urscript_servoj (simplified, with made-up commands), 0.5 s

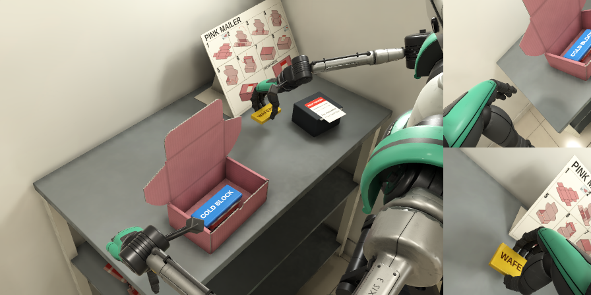R joints 32 61 -51 103 30 -59 59, 503 -316 87, 1 -1 -100, 97 -23 1, 42, tips 16 15 125, 21 73 125, 4 73 125, -13 72 122, -28 90 109. L joints 19 81 -30 102 93 -46 -19, 456 376 173, -1 -2 -100, -87 50 0, 96, tips 15 12 123, 21 -106 124, 4 -107 125, -12 -106 122, -29 -104 102. Torso joints 405. Base. Camera 56 767 983, 36 -65 -67, -87 -49 0
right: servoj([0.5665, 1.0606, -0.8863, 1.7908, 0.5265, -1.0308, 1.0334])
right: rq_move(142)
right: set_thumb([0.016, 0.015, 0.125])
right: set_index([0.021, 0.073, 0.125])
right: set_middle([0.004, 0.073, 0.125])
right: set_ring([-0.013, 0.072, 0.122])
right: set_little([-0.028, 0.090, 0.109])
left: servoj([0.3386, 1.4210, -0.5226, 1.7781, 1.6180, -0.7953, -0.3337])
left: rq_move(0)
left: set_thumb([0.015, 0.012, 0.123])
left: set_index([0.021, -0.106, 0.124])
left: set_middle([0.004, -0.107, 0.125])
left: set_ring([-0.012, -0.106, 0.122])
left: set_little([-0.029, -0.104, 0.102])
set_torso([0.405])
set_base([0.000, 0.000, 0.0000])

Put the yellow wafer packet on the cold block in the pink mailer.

right: servoj([0.5864, 0.9707, -0.8963, 1.8620, 0.4622, -1.1686, 1.0932])
right: rq_move(182)
right: set_thumb([0.015, 0.034, 0.122])
right: set_index([0.021, 0.064, 0.123])
right: set_middle([0.004, 0.066, 0.123])
right: set_ring([-0.012, 0.069, 0.121])
left: servoj([0.3389, 1.4213, -0.5227, 1.7797, 1.6164, -0.7951, -0.3316])
left: set_index([0.021, -0.105, 0.124])
left: set_ring([-0.012, -0.107, 0.122])
left: set_little([-0.028, -0.105, 0.102])
set_base([0.000, 0.000, 0.0003])
